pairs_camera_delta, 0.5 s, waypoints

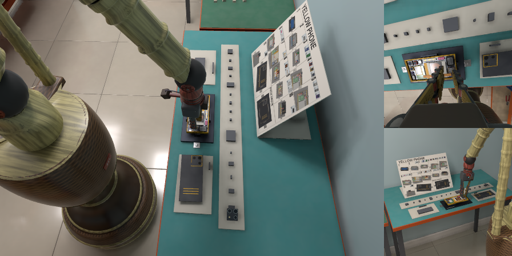R 9 -23 900, 5 39 92, -16 91 -38, 22. Base. Camera 835, -3 -50 -86

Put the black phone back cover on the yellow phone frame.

position x=-9 y=+104 z=-67 rotation rx=-2.0 ry=+23.6 rz=+50.3 grip=+41 | base forward=+0 left=+0 turn_left=+0.0
